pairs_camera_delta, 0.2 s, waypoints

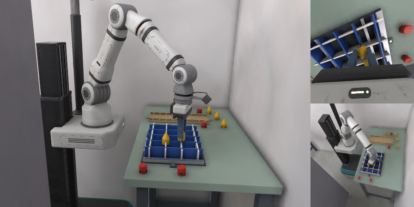R 100 113 992, -2 96 27, -33 25 -91, 27. Camera 458, 2 -96 -27

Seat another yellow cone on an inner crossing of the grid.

position x=+0 y=+6 z=+2 rotation rx=-0.4 ry=+0.5 rz=-0.1 grip=-27
